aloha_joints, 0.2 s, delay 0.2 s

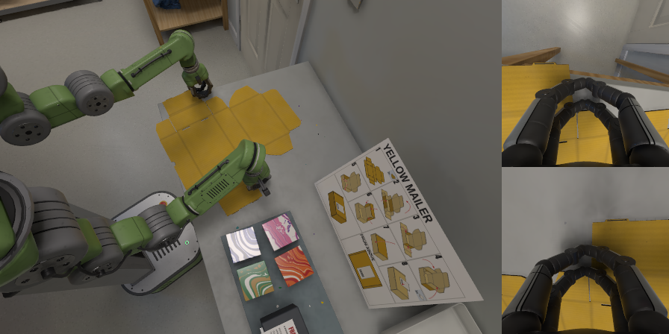R joints 1 -4 32 83 45 -129 -128, 516 -207 14, 14 -2 -99, -98 12 -15, 0, tips 18 -5 146, 18 5 145, -18 4 145, -18 -5 146. L joints 5 -6 71 29 34 -104 -159, 569 230 14, 13 -2 -99, 98 -11 14, 0, tips 18 4 146, 18 -5 145, -18 -4 145, -18 5 146. Torso joints 700. Base. Camera 303 -420 885, 24 29 -93, 80 -60 3
[0.081, -0.111, 1.239, 0.509, 0.600, -1.817, -2.768, 0.00, 0.018, 0.004, 0.146, 0.018, -0.005, 0.145, -0.018, -0.004, 0.145, -0.018, 0.005, 0.146, 0.011, -0.061, 0.555, 1.446, 0.788, -2.249, -2.228, 0.00, 0.018, -0.005, 0.146, 0.018, 0.005, 0.145, -0.018, 0.004, 0.145, -0.018, -0.005, 0.146, 0.700, 0.000, 0.000, 0.000]

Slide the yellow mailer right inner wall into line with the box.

[0.092, -0.035, 1.176, 0.488, 0.621, -1.817, -2.925, 0.00, 0.018, -0.024, 0.128, 0.018, 0.033, 0.117, -0.018, 0.033, 0.117, -0.018, -0.035, 0.116, -0.034, -0.254, 0.639, 1.572, 0.803, -2.306, -2.007, 0.00, 0.018, 0.023, 0.127, 0.018, -0.033, 0.118, -0.018, -0.033, 0.118, -0.018, 0.033, 0.117, 0.699, 0.000, 0.000, 0.000]
